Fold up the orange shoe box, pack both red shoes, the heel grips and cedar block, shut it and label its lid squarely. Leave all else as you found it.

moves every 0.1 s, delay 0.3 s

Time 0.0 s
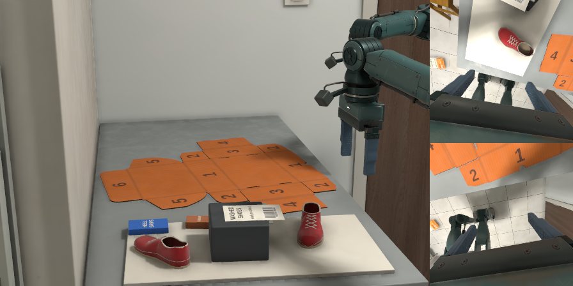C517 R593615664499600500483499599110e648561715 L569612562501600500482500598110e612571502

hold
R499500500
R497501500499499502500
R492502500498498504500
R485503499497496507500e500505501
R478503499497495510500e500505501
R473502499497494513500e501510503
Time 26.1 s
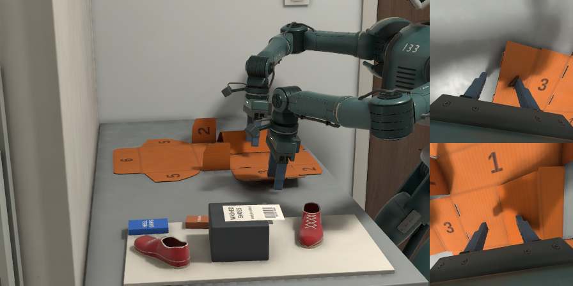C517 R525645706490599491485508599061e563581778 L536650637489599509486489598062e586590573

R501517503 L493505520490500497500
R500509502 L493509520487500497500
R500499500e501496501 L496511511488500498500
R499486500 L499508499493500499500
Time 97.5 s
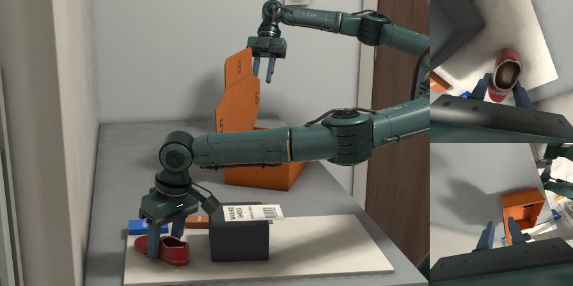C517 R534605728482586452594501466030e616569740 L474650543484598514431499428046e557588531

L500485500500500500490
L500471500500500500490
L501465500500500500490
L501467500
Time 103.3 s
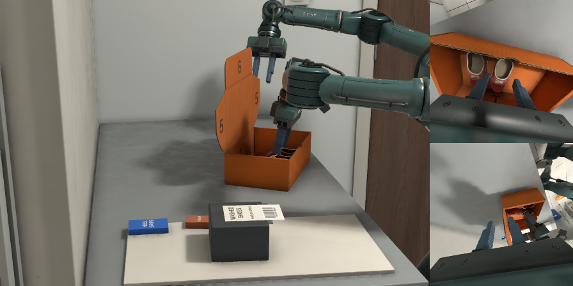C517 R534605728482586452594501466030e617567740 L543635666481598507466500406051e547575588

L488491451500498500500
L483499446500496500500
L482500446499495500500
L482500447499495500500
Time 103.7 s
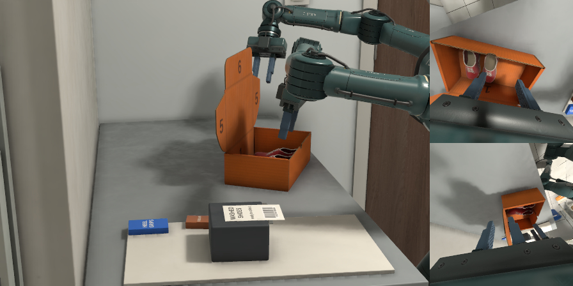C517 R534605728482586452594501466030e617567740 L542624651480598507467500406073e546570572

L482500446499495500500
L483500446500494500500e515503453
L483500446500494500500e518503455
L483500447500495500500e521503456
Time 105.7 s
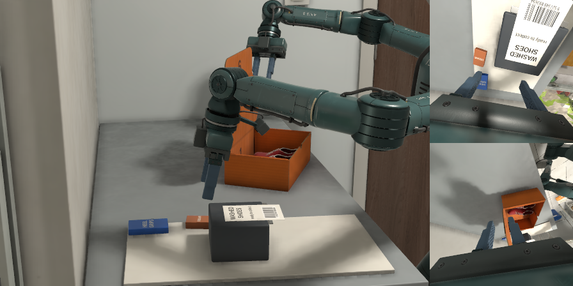C517 R534605728482586452594501466030e617567740 L492624560480598499506500400082e567577517

L456508523500495500500
L473507516499497500500
L490503508
hold
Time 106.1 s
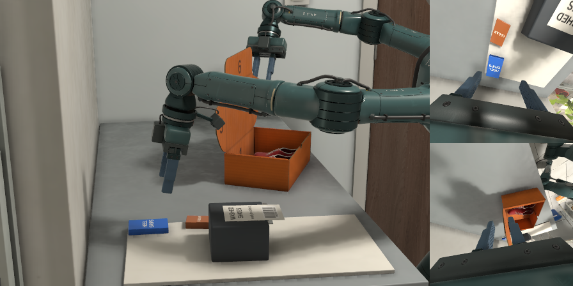C517 R534605728482586452594501466030e617567740 L469626571480598497514500401082e550576546

hold
L499500501
hold
L498509502501500501497
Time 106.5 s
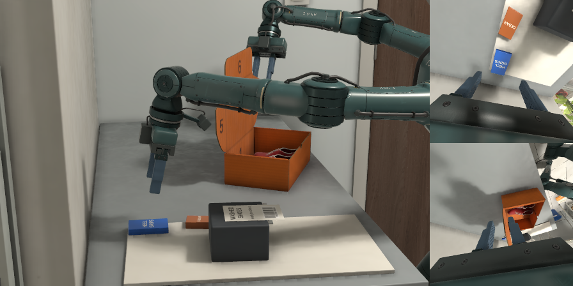C517 R534605728482586452594501466030e617568740 L467626573480598496515499401082e548577550

L495529503501501501497
L493544503500502500500
L493545502500502500500
L496537501500502500497
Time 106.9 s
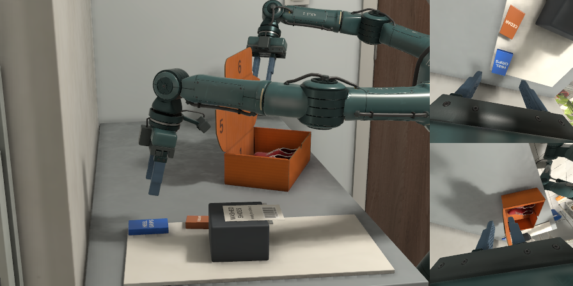C517 R534605728482586452594501466030e617568740 L466629573479598497515500401079e548577550

L498529500501502500500
L499520500501502500497
L499509500
L499501501500500501497
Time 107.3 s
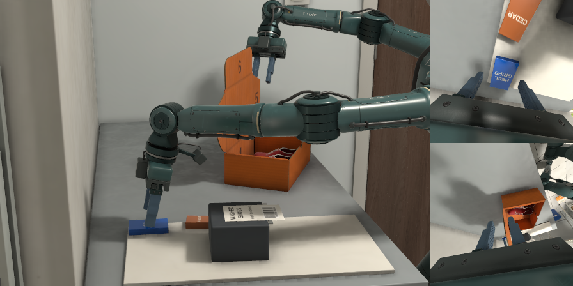C517 R534605728482586452594501466030e617568740 L464647574479598498512500401076e547586554

hold
L500500499499500500497
L500500499
L500500500500500500497
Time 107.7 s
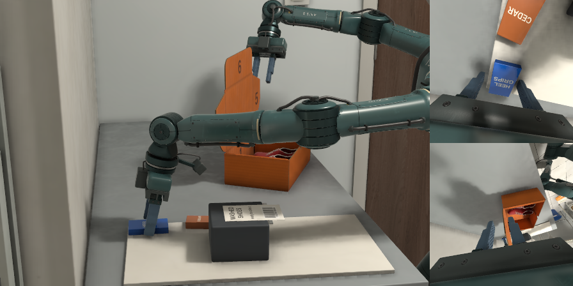C517 R534605728482586452594501466030e617568740 L463650574478598499511501401070e547588555

hold
L500500500500500500497
hold
L500500500500500500497
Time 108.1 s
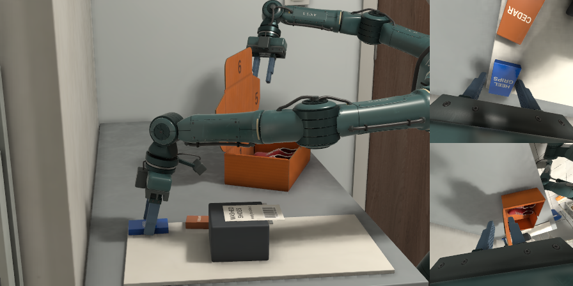C517 R534605728482586452594501466030e617568740 L463650574479598498511500401064e547588555

hold
L500500500500500500497
hold
L500500500500500500497
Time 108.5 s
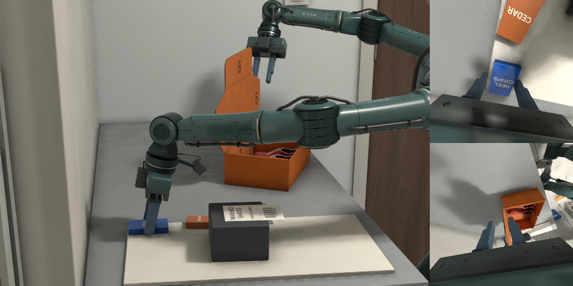C517 R534605728482586452594501466030e617568740 L463650574479598498511500401058e547588555

hold
L500500500500500500497
hold
L500500500500500500497
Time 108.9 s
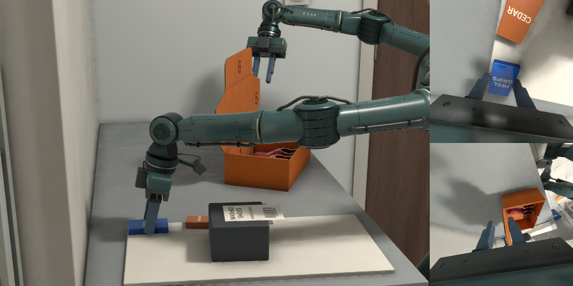C517 R534605728482586452594501466030e617568740 L463650574479598498511500401052e547588555

hold
L500493500
L500479500
L500468500
L501464500
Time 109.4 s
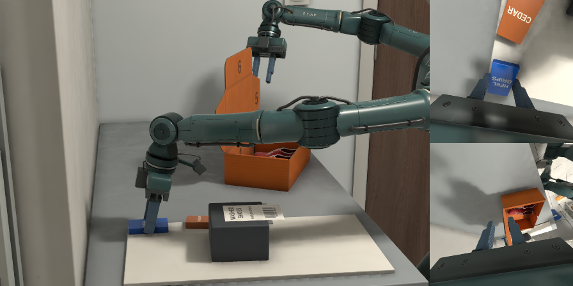C517 R534605728482586452594501466030e617568740 L463650574479598498511500401049e547588555

L501471500
L500485499
L500497500
hold
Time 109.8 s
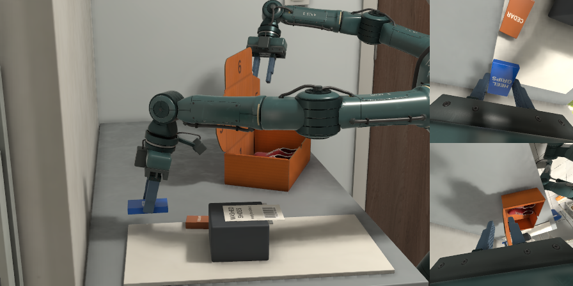C517 R534605728482586452594501466030e617568740 L463637574478598498511501401048e547583554

hold
hold
L500477500500502500500
L500453499500504500500
L500440500500505500500
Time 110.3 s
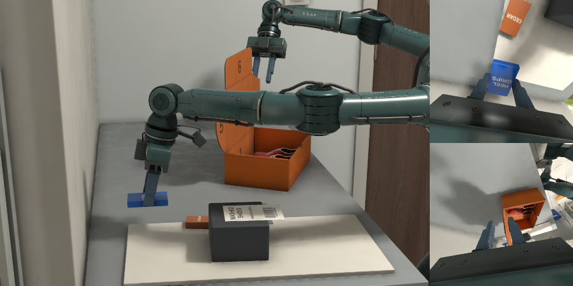C517 R534605728482586452594501466030e617568740 L464635574479598498511500401048e547581554

L501443500500505500500
L500446500500505500500
L501448500500505500500
L507452509499505499500
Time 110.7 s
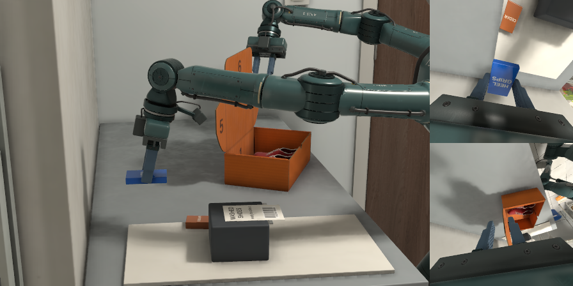C517 R534605728482586452594501466030e617568740 L463616574479598500505501400048e547571557

L514456518499505500500
L520471525500504500500
L524488528500503500500
L526498531500504500500
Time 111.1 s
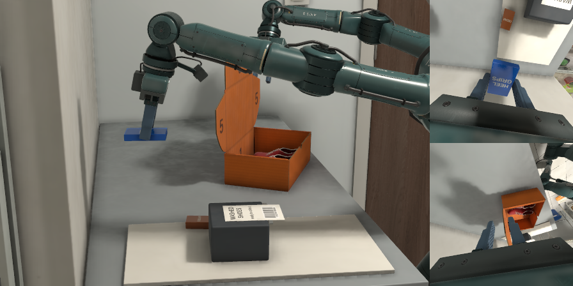C517 R534605728482586452594501466030e617568740 L465597575479598501499501400048e548563565

L531500537500504500500e505498480
L535501542500505499500
L536501544500505499500
L535501544501505500500
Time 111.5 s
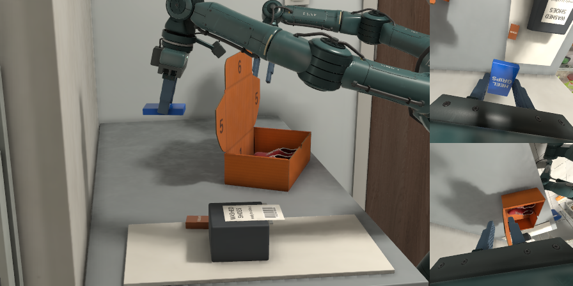C517 R534605728482586452594501466030e617568740 L474589587479598502493500400048e550560556

L536501545501505500500
L537501545500505499500
L536501545500505499500
L536500544500506499500
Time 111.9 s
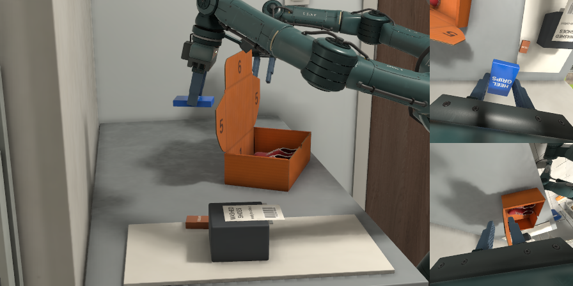C517 R534605728482586452594501466030e617568740 L492590607479598504485500401048e551559553

L536500544500506500500
L536501544500505500500
L536501545500505499500
L536501545501505499500
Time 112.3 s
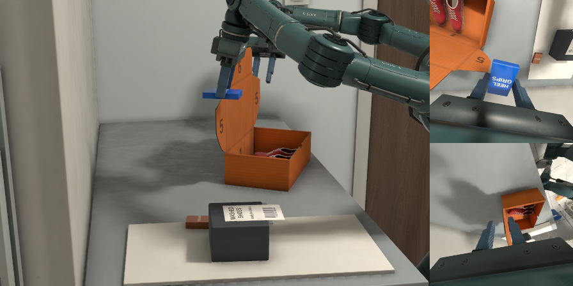C517 R534605728482586452594501466030e617568740 L507590626480598505477500403048e550558560

L536501544501505500500e501492531
L534504541500505500500e503492529
L522523526e498505517
L507545509
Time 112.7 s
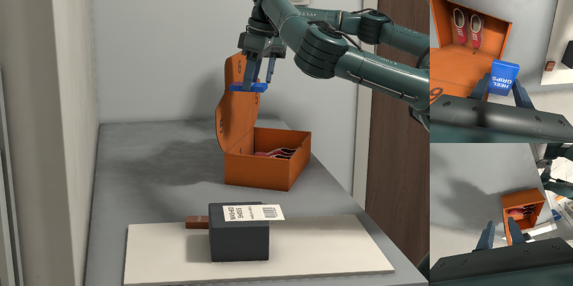C517 R534605728482586452594501466030e617567740 L523590645480598507470500405048e550555572

L498556500
L498556499
L500552500
L500550500
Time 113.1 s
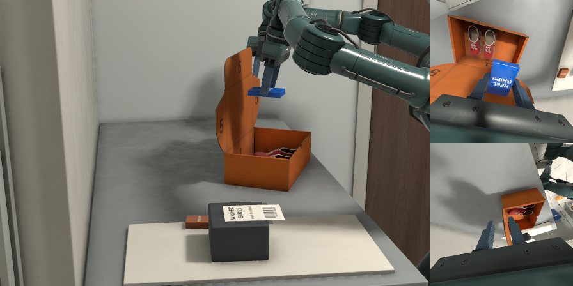C517 R534605728482586452594501466030e617567740 L531600654480598507467500406048e549558577

L499547500
L499544500
L500540500
L500537500
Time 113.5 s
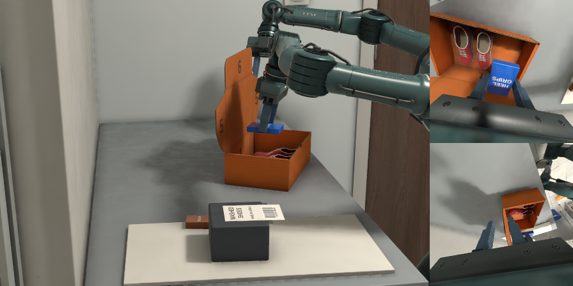C517 R534605728482586452594501466030e617567740 L531625653481598507467500406048e546571575

L500532501
L500528500
L500522500
L500518500500500500512
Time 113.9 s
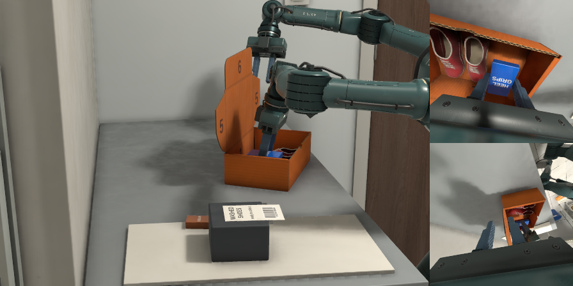C517 R534605728482586452594501466030e617567740 L531640653481598507467500406048e545578576

L500510500
hold
hold
hold
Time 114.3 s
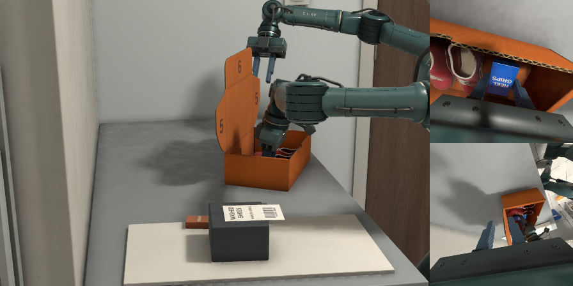C517 R534605728482586452594501466030e617567740 L531651653481598507466500406058e545583576

hold
Re500501500 L507481498e500487495
L514464495e501476491
L517455494e501476491
L516457492e502477489
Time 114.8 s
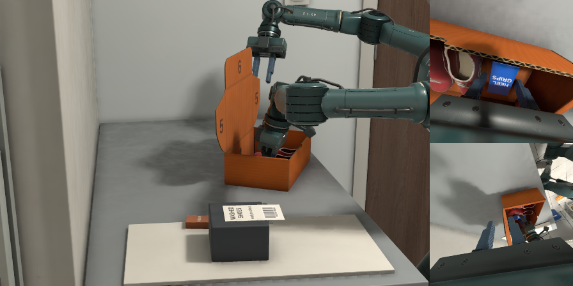C517 R534605728482586452594501466030e617567740 L531651653481598507467500406060e545582576

L512460485
L507467474500501500526
L497478462499507499500
L488490452498513498500
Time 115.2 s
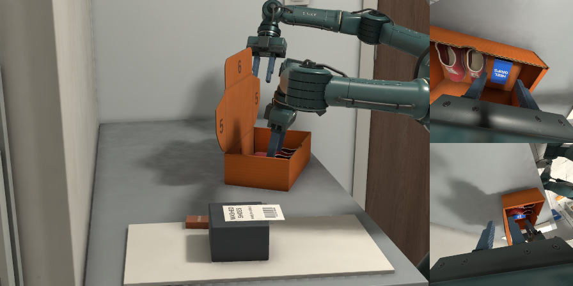C517 R534605728482586452594501466030e617568740 L538632650480598507466500406060e546571570

L483499449497517498500
L483501448497518498500
L483501448497519498500
L483500449497520498500
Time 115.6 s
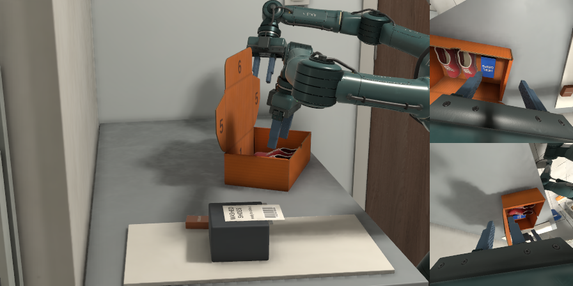C517 R534605728482586452594501466030e617568740 L536624636482598508458500409085e548570557

L483501449496520499500
L483501448496519499500e520502467
L483500449496519498500
L483499448497520498500
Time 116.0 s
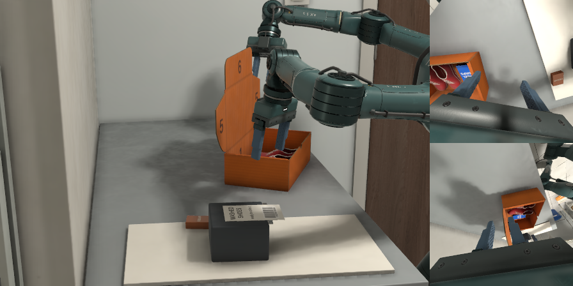C517 R534605728482586452594501466030e617568740 L528624611488599509431498427086e556574533

L484500449497520498500
L482501448496520498500
L478501452496520499500
L472500459497520499500
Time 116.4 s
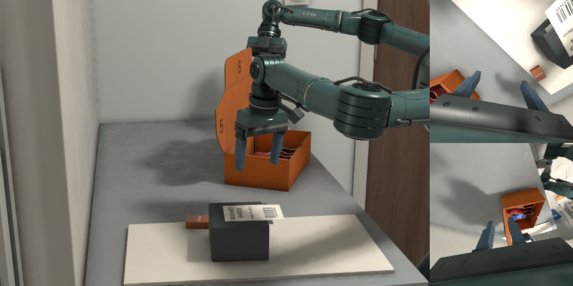C517 R534605728482586452594501466030e617568740 L520625589493599507414497450086e564576521

L462500481497520498500
L455501503496520498500
L454505519496520499500e468494543
L460509523497518499500
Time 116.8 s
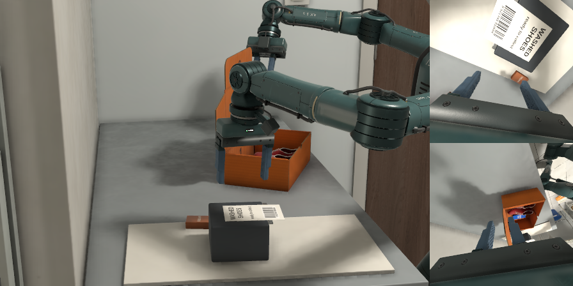C517 R534605728482586452594501466030e617568740 L509625571497600505403498477086e565577520

L476507516498511500500
L492503507499505500500
L499500502
hold
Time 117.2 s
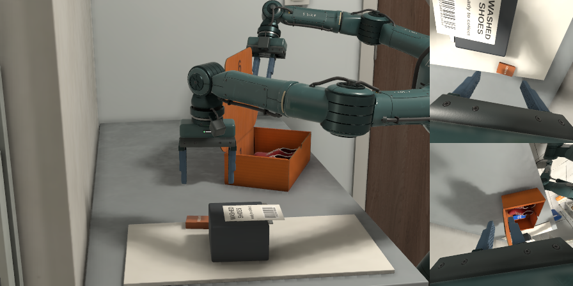C517 R534605728482586452594501466030e617568740 L493627576500600501400500501086e555576534

L499503501
L498520499
L497539498
L498546498
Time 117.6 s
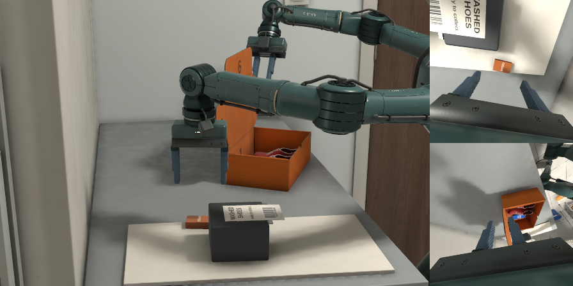C517 R534605728482586452594501466030e617568740 L491628578500600500400500505086e554576537

L499541500500500501482
L499532500
L500524500
L500512500
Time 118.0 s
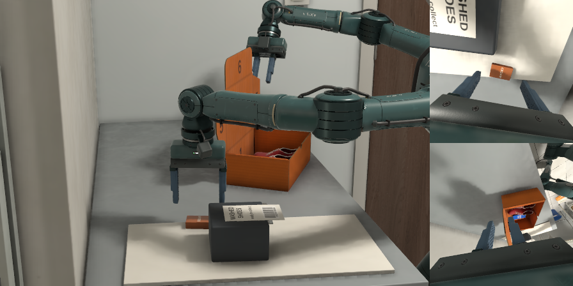C517 R534605728482586452594501466030e617568740 L490641577501600500400501505086e553581537

hold
L500500500
L500500500500500500460
L500500500500500500460
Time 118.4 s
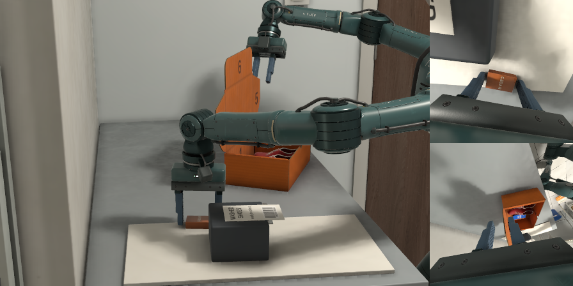C517 R534605728482586452594501466030e617568740 L490651577500600500400500505068e553585537

L500500500500500500460
L500500500500500500460
L500498500500500500490
L500485500500500500490
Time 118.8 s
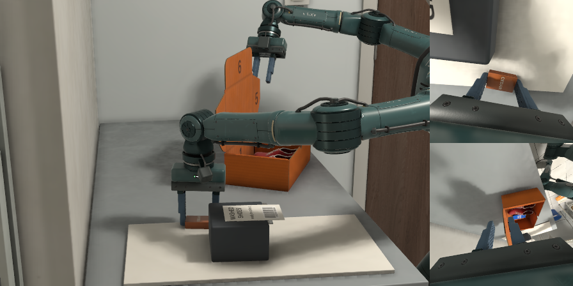C517 R534605728482586452594501466030e617568740 L490651577500600500400500505057e553585537

L500471500500500500490
L500464500
L501467500
L501480500
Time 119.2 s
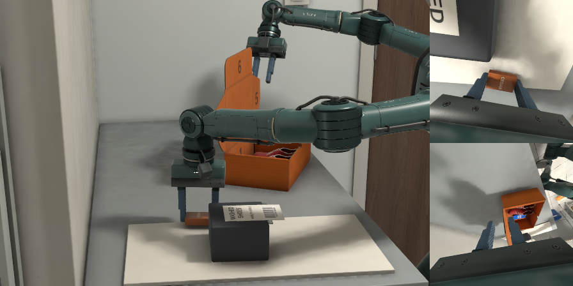C517 R534605728482586452594501466030e617568740 L490647577499600500400499505056e553584537

L500493500
hold
hold
L509484493500502500500
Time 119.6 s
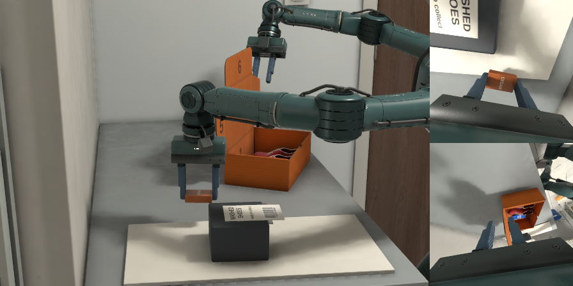C517 R534605728482586452594501466030e617568740 L491636577500600500400500505056e553580537

L521470487500504500500
L535475486500505501500e521489468
L542491493500505500500
L537500517500504499500
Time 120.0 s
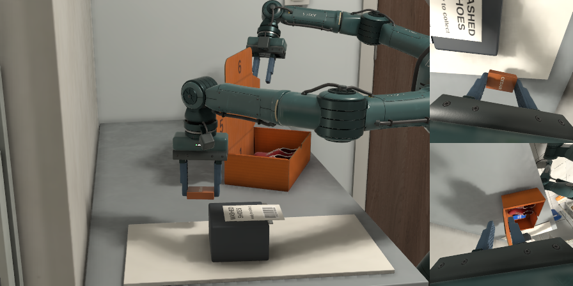C517 R534605728482586452594501466030e616568740 L494630575499600500400499508056e556577532

L526502541500504499500
L519502554500505499500
L517501556500505499500
L516501555500504500500
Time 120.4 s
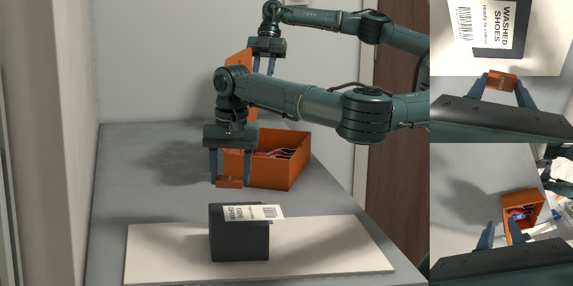C517 R534605728482586452594501466030e617568740 L509627581499600500401499515056e560576526

L516501556500504500500e482495534
L516501555501504500500e484493535
L516500556501505500500
L516500555500505500500
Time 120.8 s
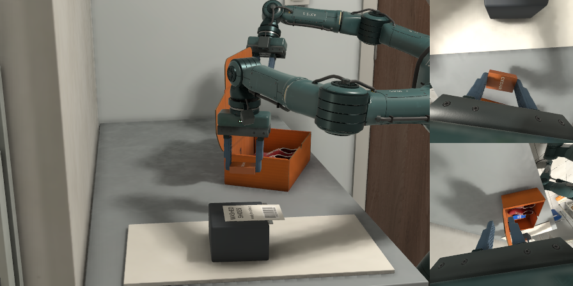C517 R534605728482586452594501466030e617568740 L517628604499600499402500521056e553575539

L516501555500504500500
L516501555501504500500
L516500555501504500500
L516500555500505500500
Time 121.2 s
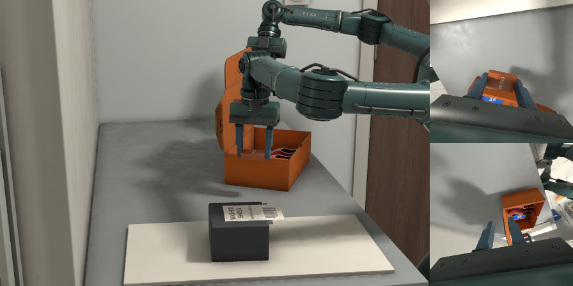C517 R534605728482586452594501466030e617568740 L524628628499600499404500528056e547573557

L515504551500504500500
L509518531
L503532511501501500500
L499538500
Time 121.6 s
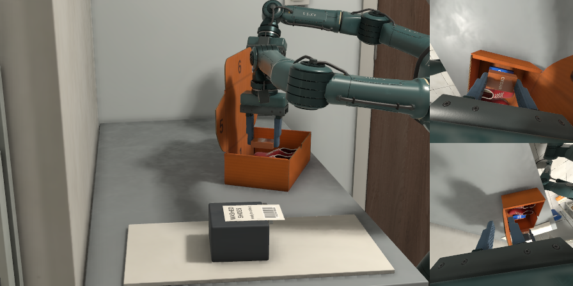C517 R534605728482586452594501466030e617568740 L530628648500600499406500533056e546573573

L499534499
L499526500
L500520500500500500512
L500511500
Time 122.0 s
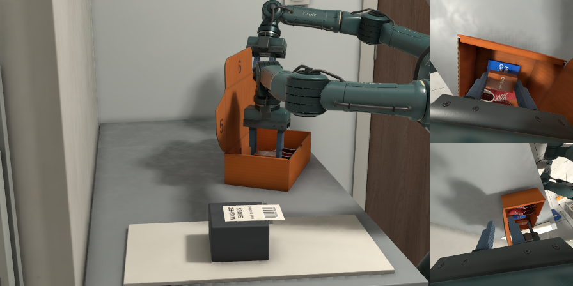C517 R534605728482586452594501466030e617568740 L532643653500600500406500535056e546581580

hold
hold
hold
hold
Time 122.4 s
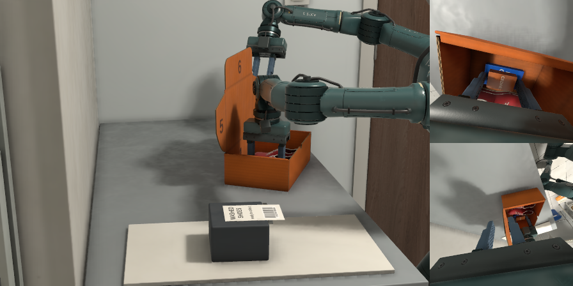C517 R534605728482586452594501466030e617568740 L532648653500600500406500535068e546584580

L502482499
L504465498
L506457498e501474495
L505459495500500500462e501477495
L496465484504500498500e501484476
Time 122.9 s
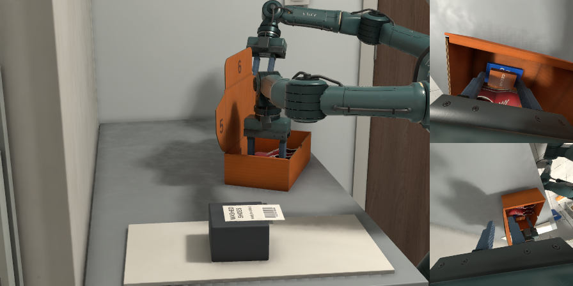C517 R534605728482586452594501466030e617568740 L532641653500600500406500534068e546580579

L486471471509500497500e501493458
L481474463511500496500
L481475462512500496500
L481475463512500496500
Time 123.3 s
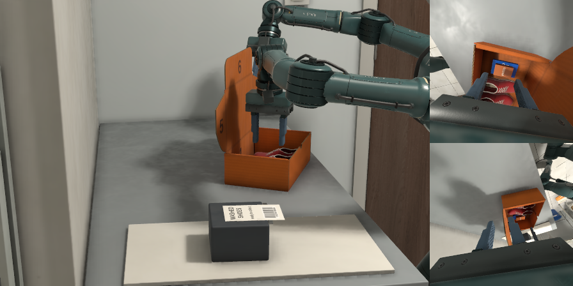C517 R534605728482586452594501466030e617568740 L532627649501600504406500534053e546573575

L481475463511500496500
L480475464511500496500
L478476467511500496500
L471480476511500496500
